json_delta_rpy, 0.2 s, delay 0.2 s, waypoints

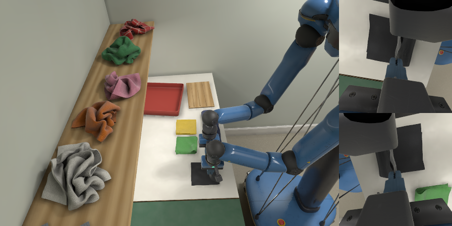R 537 46 845, 4 21 -98, 100 0 4, 2. L 537 134 844, 4 -21 -98, -100 0 -5, 2. Base. Camera 643 807 1855, 6 -73 -68, -100 -1 -8

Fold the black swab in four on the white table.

{"right": {"position": {"x": 25.3, "y": -0.6, "z": -14.4}, "rotation": {"roll": 0.1, "pitch": 5.5, "yaw": 0.1}, "grip": 0.00}, "left": {"position": {"x": 24.8, "y": -0.2, "z": -14.3}, "rotation": {"roll": 0.1, "pitch": 5.4, "yaw": 0.0}, "grip": 0.01}}
